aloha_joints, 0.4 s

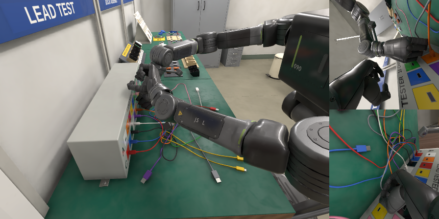R joints 82 27 -78 74 70 -63 -61, 648 -124 27, 52 -33 -78, -3 91 -41, 0, tips 19 38 106, 20 49 107, 7 44 67, -10 41 60, -21 41 54. L joints 84 28 -92 77 45 22 -45, 667 -40 189, 89 -45 1, 44 87 -22, 10, tips 17 -29 106, 18 -65 108, 6 -43 74, -10 -40 66, -21 -39 60. Torso joints 221. Base. Camera 569 512 431, -2 -83 -56, -100 4 -2
[1.466, 0.485, -1.598, 1.348, 0.786, 0.385, -0.777, 0.10, 0.017, -0.029, 0.106, 0.018, -0.065, 0.108, 0.006, -0.043, 0.074, -0.010, -0.040, 0.066, -0.021, -0.039, 0.060, 1.433, 0.468, -1.359, 1.294, 1.229, -1.100, -1.061, 0.00, 0.019, 0.038, 0.106, 0.020, 0.049, 0.107, 0.007, 0.044, 0.067, -0.010, 0.041, 0.060, -0.021, 0.041, 0.054, 0.221, 0.000, 0.000, 0.000]

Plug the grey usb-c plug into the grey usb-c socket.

[1.466, 0.484, -1.599, 1.346, 0.786, 0.386, -0.777, 0.10, 0.017, -0.029, 0.106, 0.018, -0.064, 0.108, 0.006, -0.044, 0.075, -0.010, -0.041, 0.066, -0.021, -0.039, 0.060, 1.435, 0.464, -1.360, 1.289, 1.224, -1.098, -1.057, 0.00, 0.019, 0.043, 0.104, 0.021, 0.045, 0.105, 0.007, 0.044, 0.065, -0.010, 0.042, 0.058, -0.021, 0.041, 0.053, 0.221, 0.000, 0.000, 0.000]
